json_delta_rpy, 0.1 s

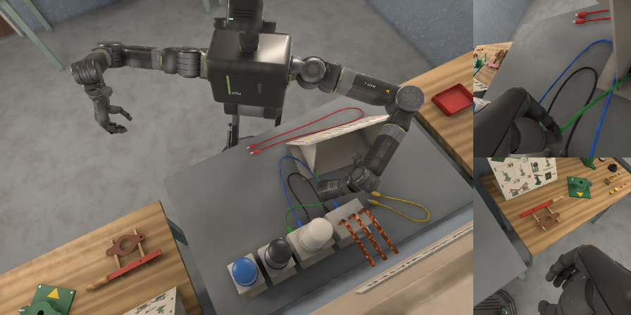R 276 -409 1203, -22 42 -88, 84 -38 -39, 28, tips 15 25 124, 21 69 125, 4 68 125, -12 69 122, -28 71 110. L 349 351 952, 7 11 -99, 0 99 11, 0, tips 15 -40 126, 16 -55 127, 6 -45 63, -10 -42 56, -22 -41 51. Base. Camera 740 132 2089, -40 -13 -91, -17 98 -6

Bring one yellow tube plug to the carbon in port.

{"left": {"position": {"x": 3.5, "y": -8.3, "z": 12.4}, "rotation": {"roll": 0.0, "pitch": 0.4, "yaw": 1.6}}}
